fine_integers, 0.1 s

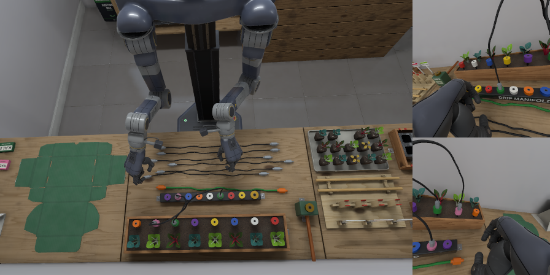R 525 -228 169, 18 19 -96, 85 -52 6, 13, tips 17 27 107, 18 66 108, 7 43 74, -10 40 66, -21 39 60. L 477 80 115, 26 -25 -93, -84 -53 -10, 13, tips 17 -27 106, 17 -67 108, 6 -44 74, -10 -40 66, -21 -39 60. Base. Camera 760 55 1143, -37 -4 -93, 2 100 -5
52512,-22830,16911,-26476,-14941,-3888,1275,1745,2708,10658,1754,6642,10797,650,4323,7437,-961,3999,6607,-2101,3904,5960,47662,7989,11545,26167,-14790,5432,1341,1739,-2690,10625,1736,-6704,10765,628,-4358,7437,-992,-3992,6615,-2104,-3862,5983,0,0,0

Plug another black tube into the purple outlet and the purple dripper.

49898,-22718,16009,-26613,-16356,-2147,1278,1748,2701,10660,1751,6632,10800,650,4326,7450,-966,3991,6597,-2165,3913,5919,46045,11376,11127,26533,-16273,3620,1352,1738,-2683,10626,1682,-6770,10824,627,-4366,7455,-999,-3987,6599,-2078,-3855,5991,-6,1,-2
